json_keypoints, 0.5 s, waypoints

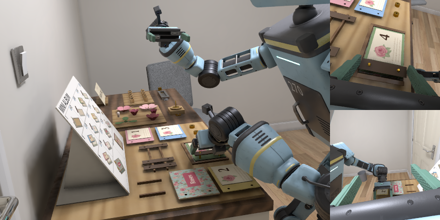R 519 -134 382, -17 98 -9, 98 18 9, 110. L 430 48 46, 8 -75 -65, -99 -10 -1, 101. Base. Camera 604 1015 482, -4 -96 -29, -100 6 -7
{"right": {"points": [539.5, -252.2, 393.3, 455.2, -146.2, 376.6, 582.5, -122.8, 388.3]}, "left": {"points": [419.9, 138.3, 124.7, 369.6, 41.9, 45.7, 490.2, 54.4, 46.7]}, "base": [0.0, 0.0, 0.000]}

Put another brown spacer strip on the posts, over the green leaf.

{"left": {"points": [419.8, 138.3, 119.1, 373.2, 42.2, 40.1, 486.6, 54.0, 41.1]}, "base": [-0.1, -0.1, 0.000]}
